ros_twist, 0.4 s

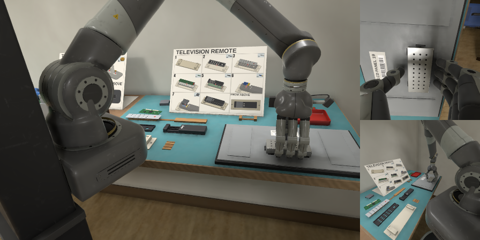R 532 -291 43, 0 0 -100, -91 -42 0, 75, tips 0 -51 176, 30 48 178, 0 48 178, -30 48 178. Base. Camera -167 -505 463, 66 62 -42, 66 -75 -8

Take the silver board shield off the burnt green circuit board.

twist: {linear: {x: 0.000, y: 0.000, z: 0.000}, angular: {x: 0.00, y: 0.00, z: 0.00}}
gripper: {position: 0.061}
thumb: {thumb_x: 0.000, thumb_y: 0.012, thumb_z: 0.000}
index: {index_x: 0.000, index_y: -0.012, index_z: 0.000}
middle: {middle_x: 0.000, middle_y: -0.012, middle_z: 0.000}
ring: {ring_x: 0.000, ring_y: -0.012, ring_z: 0.000}
cmd_vel: {linear: {x: 0.000, y: 0.000}, angular: {z: 0.000}}
